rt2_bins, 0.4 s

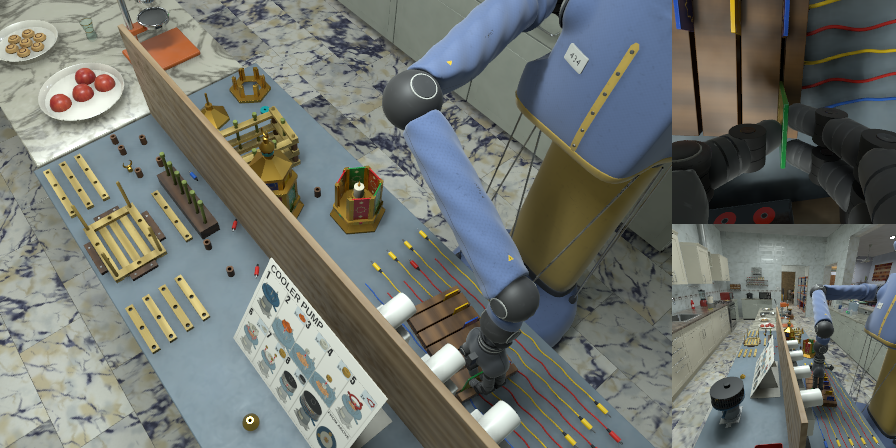R 668 337 910, 0 5 -100, 8 99 5, 0, tips 0 -11 176, 15 10 178, -15 10 177. Base. Camera 1185 537 2202, -30 -47 -83, -85 53 0

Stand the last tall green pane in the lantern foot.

0 128 128 146 128 128 128 255 128 128 128 128 128 128 128 128 128 128 128 128
